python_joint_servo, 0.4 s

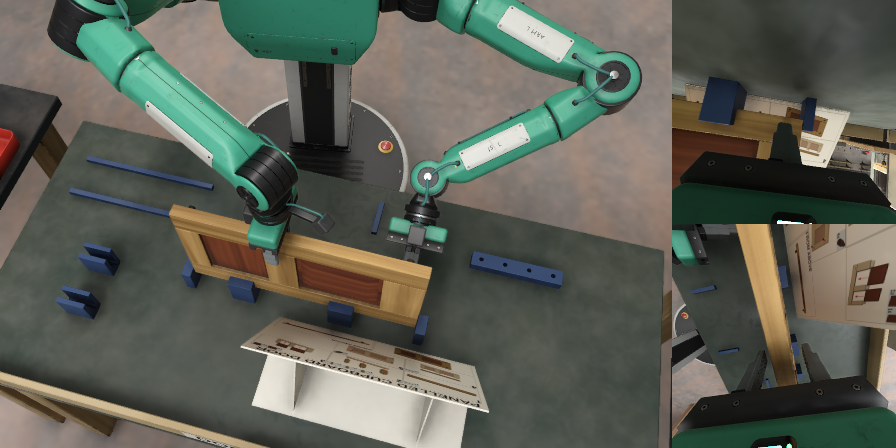R joints 121 5 -118 74 -54 78 -23, 635 29 250, 1 0 -100, 99 -16 1, 51. L joints 86 63 -113 125 1 -52 95, 609 262 71, 87 -14 -46, 16 99 0, 0. Torso joints 509. Base. Camera 1112 185 1244, -47 -5 -88, -10 99 -1
right.servo_j([2.107, 0.095, -2.053, 1.300, -0.940, 1.355, -0.402])
right.gripper.move(0.051)
left.servo_j([1.498, 1.095, -1.979, 2.188, 0.023, -0.915, 1.666])
left.gripper.move(0.000)
torso.move(0.509)
base.move(0.000, 0.000, 0.000)

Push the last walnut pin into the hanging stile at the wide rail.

right.servo_j([2.106, 0.095, -2.054, 1.297, -0.940, 1.356, -0.404])
left.servo_j([1.505, 1.077, -1.969, 2.156, 0.048, -0.899, 1.655])
